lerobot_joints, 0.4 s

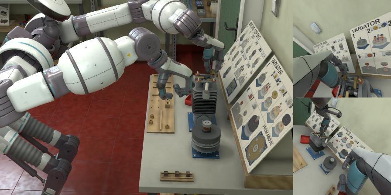R joints -5 106 61 101 102 -68 7, 719 -443 287, 0 0 -100, 94 35 0, 9, tips 24 37 133, 26 79 135, 9 54 93. L joints 142 6 -90 72 64 -103 96, 880 -112 245, 5 3 -100, -82 -57 -6, 0, tips 11 -46 153, 35 -67 155, 9 -55 88. Torso joints 276. Base. Camera 686 -1513 896, -5 87 -49, 100 5 -1
{"right_j1.pos": -5.4, "right_j2.pos": 106.3, "right_j3.pos": 61.0, "right_j4.pos": 101.4, "right_j5.pos": 102.0, "right_j6.pos": -67.9, "right_j7.pos": 6.6, "right_grip.pos": 7, "right_thumb_x.pos": 24.0, "right_thumb_y.pos": 37.5, "right_thumb_z.pos": 133.0, "right_index_x.pos": 26.2, "right_index_y.pos": 78.8, "right_index_z.pos": 135.4, "right_middle_x.pos": 8.8, "right_middle_y.pos": 54.1, "right_middle_z.pos": 92.7, "left_j1.pos": 141.8, "left_j2.pos": 5.8, "left_j3.pos": -89.7, "left_j4.pos": 72.4, "left_j5.pos": 63.7, "left_j6.pos": -102.7, "left_j7.pos": 95.6, "left_grip.pos": 0, "left_thumb_x.pos": 10.5, "left_thumb_y.pos": -46.2, "left_thumb_z.pos": 152.6, "left_index_x.pos": 35.3, "left_index_y.pos": -66.9, "left_index_z.pos": 154.6, "left_middle_x.pos": 9.0, "left_middle_y.pos": -54.6, "left_middle_z.pos": 87.5, "t1.pos": 275.8, "forward.pos": 0.0, "left.pos": 0.0, "turn_left.pos": 0.0}

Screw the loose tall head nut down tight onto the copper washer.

{"right_j1.pos": -5.4, "right_j2.pos": 106.3, "right_j3.pos": 61.0, "right_j4.pos": 101.4, "right_j5.pos": 102.0, "right_j6.pos": -67.9, "right_j7.pos": 6.6, "right_grip.pos": 8, "right_thumb_x.pos": 24.2, "right_thumb_y.pos": 37.5, "right_thumb_z.pos": 133.1, "right_index_x.pos": 25.8, "right_index_y.pos": 78.8, "right_index_z.pos": 135.3, "right_middle_x.pos": 8.8, "right_middle_y.pos": 54.2, "right_middle_z.pos": 92.3, "left_j1.pos": 141.7, "left_j2.pos": 5.8, "left_j3.pos": -89.7, "left_j4.pos": 72.4, "left_j5.pos": 63.7, "left_j6.pos": -102.7, "left_j7.pos": 95.6, "left_grip.pos": 3, "left_thumb_x.pos": 14.1, "left_thumb_y.pos": -39.3, "left_thumb_z.pos": 152.8, "left_index_x.pos": 31.0, "left_index_y.pos": -75.7, "left_index_z.pos": 154.4, "left_middle_x.pos": 9.0, "left_middle_y.pos": -54.6, "left_middle_z.pos": 87.2, "t1.pos": 275.8, "forward.pos": 0.0, "left.pos": 0.0, "turn_left.pos": 0.0}
